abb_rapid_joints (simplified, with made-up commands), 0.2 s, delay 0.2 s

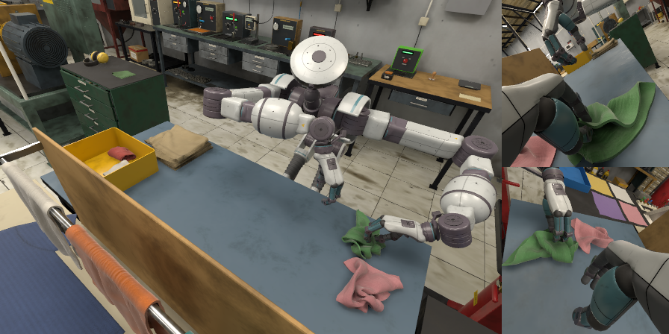R joints 139 8 -86 110 82 -74 51, 535 274 155, -10 -13 -99, 57 80 -17, 47, tips 22 24 153, 30 91 155, 6 91 155. L joints 127 102 -99 106 149 -65 -86, 520 495 39, 12 -37 -92, -30 87 -39, 2, tips 23 -51 149, 29 -72 153, 6 -74 152. Torso joints 265. Base. Camera 1312 462 825, -65 -45 -61, -60 80 5
T_ROB_R: MoveAbsJ [138.5,7.6,-85.6,109.6,82.2,-73.6,51.2], v10, fine, tool0;
T_ROB_R: g_MoveTo 46.7;
T_ROB_R: Set_thumb [21.7,24.2,153.4];
T_ROB_R: Set_index [29.6,91.2,154.7];
T_ROB_R: Set_middle [5.9,91.4,154.6];
T_ROB_L: MoveAbsJ [127.1,101.6,-99.4,106.3,148.5,-65.1,-85.7], v10, fine, tool0;
T_ROB_L: g_MoveTo 2.3;
T_ROB_L: Set_thumb [23.0,-50.8,149.1];
T_ROB_L: Set_index [29.3,-72.5,152.7];
T_ROB_L: Set_middle [5.7,-74.4,152.3];
Set_torso [265.2];
Set_base [0.0,0.0,0.0];

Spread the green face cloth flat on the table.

T_ROB_R: g_MoveTo 46.5;
T_ROB_R: Set_thumb [21.6,25.1,153.4];
T_ROB_R: Set_index [29.7,90.8,154.8];
T_ROB_R: Set_middle [5.8,92.0,154.7];
T_ROB_L: MoveAbsJ [127.2,101.9,-100.6,105.6,151.9,-65.0,-88.3], v30, fine, tool0;
T_ROB_L: g_MoveTo 3.6;
T_ROB_L: Set_thumb [21.9,-47.4,150.7];
T_ROB_L: Set_index [29.7,-71.1,153.1];
T_ROB_L: Set_middle [5.7,-73.2,153.2];
Set_base [0.0,-0.1,0.0];
